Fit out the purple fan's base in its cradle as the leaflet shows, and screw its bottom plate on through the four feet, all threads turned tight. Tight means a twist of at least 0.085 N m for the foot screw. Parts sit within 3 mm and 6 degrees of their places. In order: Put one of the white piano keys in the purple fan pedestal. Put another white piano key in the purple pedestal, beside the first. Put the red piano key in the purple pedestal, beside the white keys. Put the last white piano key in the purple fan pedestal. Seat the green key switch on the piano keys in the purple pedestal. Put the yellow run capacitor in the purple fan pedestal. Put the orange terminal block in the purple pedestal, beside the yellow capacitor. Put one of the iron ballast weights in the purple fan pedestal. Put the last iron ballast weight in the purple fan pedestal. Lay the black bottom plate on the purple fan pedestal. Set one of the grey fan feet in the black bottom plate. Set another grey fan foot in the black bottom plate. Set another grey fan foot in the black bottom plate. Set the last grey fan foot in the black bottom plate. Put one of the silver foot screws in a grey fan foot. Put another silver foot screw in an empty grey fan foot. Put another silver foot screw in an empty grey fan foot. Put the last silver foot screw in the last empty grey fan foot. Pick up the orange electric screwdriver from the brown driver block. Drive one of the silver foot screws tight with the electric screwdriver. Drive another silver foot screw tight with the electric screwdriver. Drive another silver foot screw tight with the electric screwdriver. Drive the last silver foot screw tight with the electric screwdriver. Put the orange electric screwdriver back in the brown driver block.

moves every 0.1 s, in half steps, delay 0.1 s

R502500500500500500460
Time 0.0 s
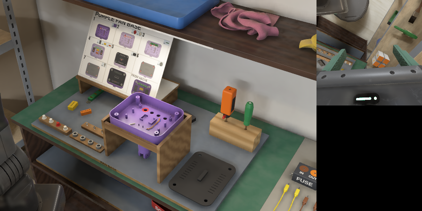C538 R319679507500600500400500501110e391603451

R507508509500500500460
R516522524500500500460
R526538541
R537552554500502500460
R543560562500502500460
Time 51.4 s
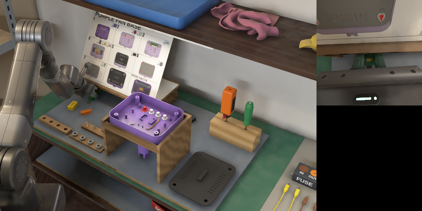C538 R421775630531581550584500446021e395655547

R497476494
R496466478498504502500
R494464453496508504500
R490466429493514505500
R490466411491518505500
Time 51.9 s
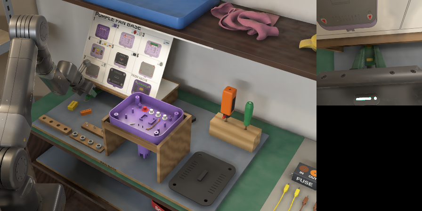C538 R420768623532583547582501443021e393648543

R493464399489522507500
R498460395487526507500
R509454400487530507500
R520446409489532505500
R535438427492536503500
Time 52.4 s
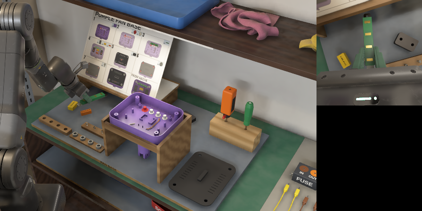C538 R421757597535589531567500425021e388632530

R549430446492536501500
R562426463494536499500
R568424476496538498500
R574426483498538496500
R574430485498536496500
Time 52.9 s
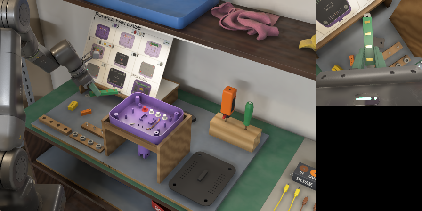C538 R436738586542590513538496408021e390622517

R572436480499536494500
R566444476501536494500
R563452470501536494500
R562460463501536494500
R558468457501536494500
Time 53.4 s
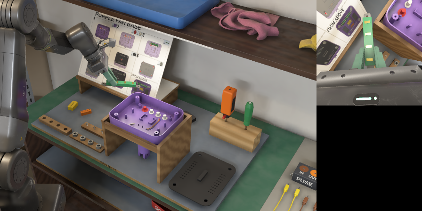C538 R455723580547588498504495400021e396619512

R557474453501536494500
R557480449501536492500
R557486447501536492500
R559494445501534492500
R561500443501534490500
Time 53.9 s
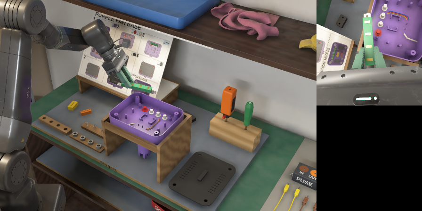C538 R471718567549585482470497405021e402619510

R557506443499534490500
R553512447499532490500
R544518456499524492500
R531526469501516494500
R516528481500508496500
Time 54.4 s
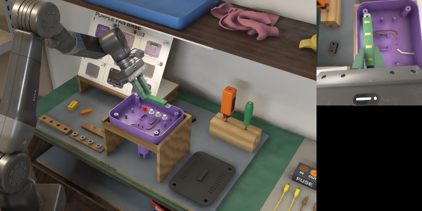C538 R485722554549581468445500416021e411622511

R503530492
R498522498
R498510500500500500500
hold
hold
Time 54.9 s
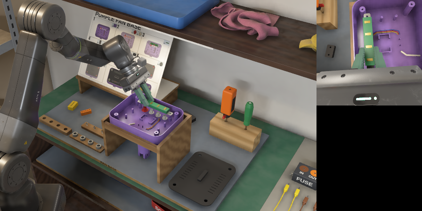C538 R487728552549581467443500418021e414625514

hold
R496500498502500500500
R496504500502502500500
R498506500
R498508500
R498508498
R498508496
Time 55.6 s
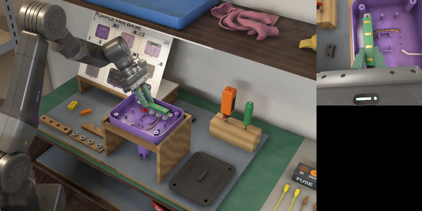C538 R487729553548581467442501418021e414625515

R498512498
R498508498
hold
hold
R498498498500500500500
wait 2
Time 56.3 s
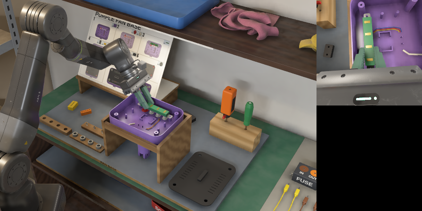C538 R487731552548581466443500418021e415626516

hold
R498498498500500500510
R498498498500500500508
hold
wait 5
R505498494
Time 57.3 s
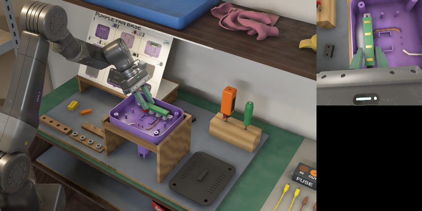C538 R487731552548581466443500418029e415626516

R518500484502500500500
R530502475502498502500
R537500471
R530498475
R515498485
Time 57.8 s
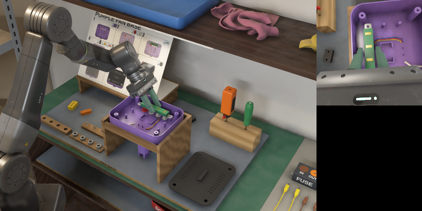C538 R494732547547582467443500418029e418626514

hold
hold
R496498498500502500481
hold
hold
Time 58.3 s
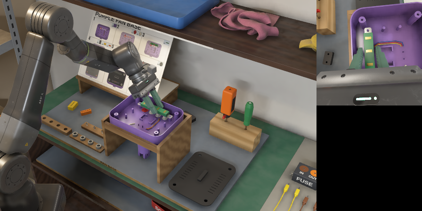C538 R495732547547582467443500418029e419626513

hold
hold
R498496498500500498500
R498494498
R498494498500500498500
hold
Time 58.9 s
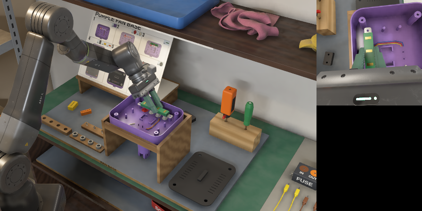C538 R495731547548581467443500418021e419626513

hold
R498504498
R496510498
R496512498
R498516498
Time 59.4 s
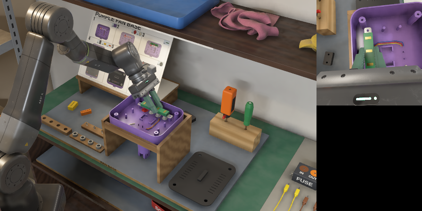C538 R495732547548581467443500418021e419626513

R498516498
R498514498
R498502498
R498492498
R498492498
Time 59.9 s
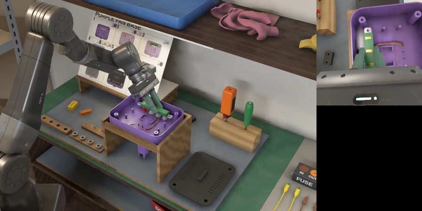C538 R495732547548581467443500418021e419626513

R498492498
hold
hold
R498506498
R498514498
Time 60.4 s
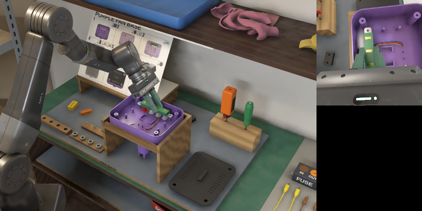C538 R495731547548581467443500418021e419626513

R498516498
R498522498500500500500
hold
R498518498
R498504498
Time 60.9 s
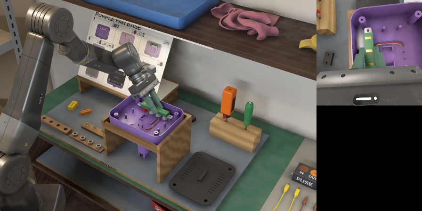C538 R495732547548581467443500418021e420627514

R498492498
R498488498
hold
hold
hold
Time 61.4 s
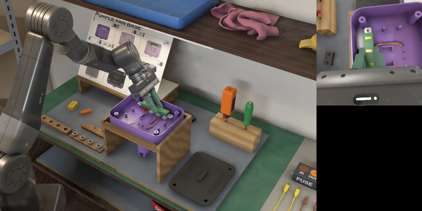C538 R495731547548581467443501418021e419626513

hold
R498498498500500500500
hold
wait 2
R496496498500500500519
hold
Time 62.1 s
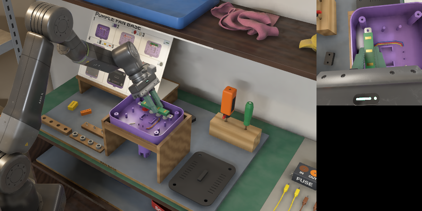C538 R495731547548581468443501418021e419626513

hold
hold
hold
hold
R498494498
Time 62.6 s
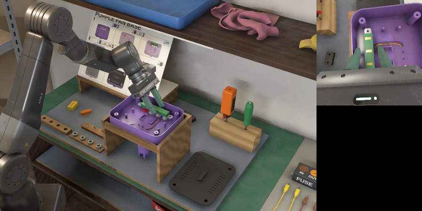C538 R495731547548581467443501418040e419626513

R498472498498500502500
R496452500
R488452505504502500500
R477464512508508499500
R457478526512514501500
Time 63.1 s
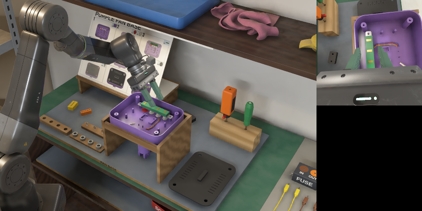C538 R494722548547582468442502419040e417623510

R440490539518520502500
R428496546522526502500
R419502551524528504500
R417506553524528504500
R419508553522530506500
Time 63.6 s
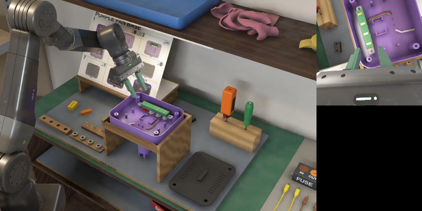C538 R476721560539588474425514435040e409621510

R419510553522532506500
R419514553522532506500
R419520553520530506500
R419526553517532508500
R417536553517532508500
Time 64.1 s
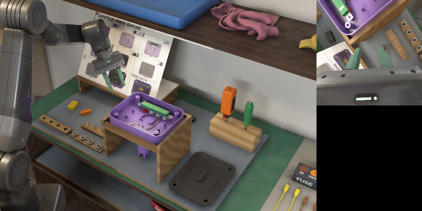C538 R454726575528594482409520463040e402622515

R417544553517532508500
R417550553515532509500
R419556553515532509500
R421558553515532509500
R421556551513530509500
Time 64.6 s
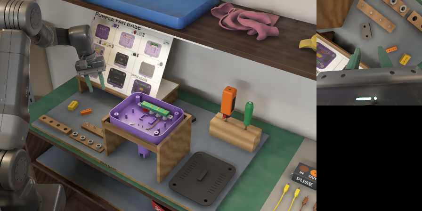C538 R431739590516598489401516496040e395628525

R421556551511530509500
R419556551511530511500
R419554553511528511500
R421554551511526511500
R432558546509524511500
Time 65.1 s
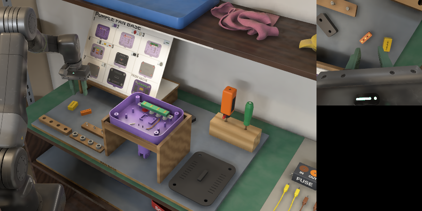C538 R410755605505600496403506524040e388638536

R447556535507518509500
R470548519504510504500
R487536507502504502500
R498520500
hold
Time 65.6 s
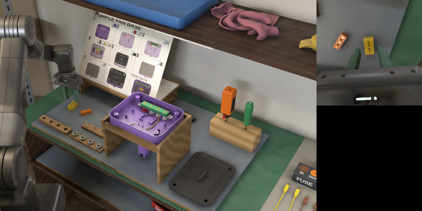C538 R400768612500600499407500536040e383648544

hold
hold
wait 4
R500518498
R500534498
R500538498
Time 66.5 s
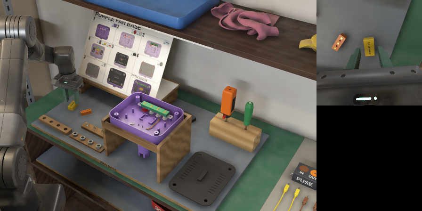C538 R400771612500600499407500536040e384649545

R500528500502500500500
R500514498
hold
R500498498
hold
R500500498500500500474
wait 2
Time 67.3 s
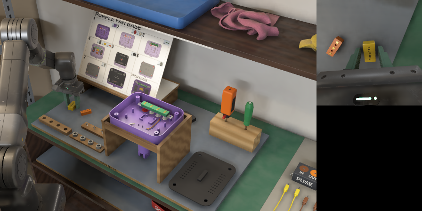C538 R400777612500600500407500536040e384653547

hold
hold
hold
R500494498
R502476496
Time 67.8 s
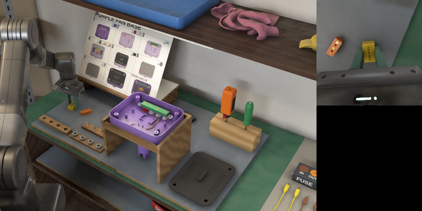C538 R400777612500600500407500536025e384653547

R509456491500496500500
R528442474500488500500
R546436458500480498500
R561436445500472498500
R568440440500468500500
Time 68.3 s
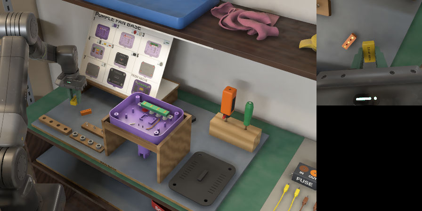C538 R406765607500600500404500528025e387644540

R570442438500466500500
R570442438500464500500
R570442438498464498500
R570442438498464498500
R568440440498462500500
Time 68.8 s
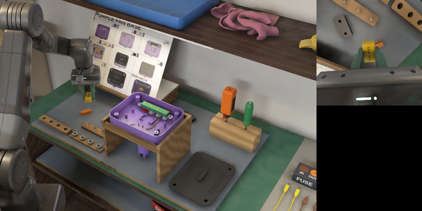C538 R425749590500600501400500495025e396629526

R568440440500462500500
R568440438500464498500
R568440440500464498500
R570444438498464500500
R572448436498464500500
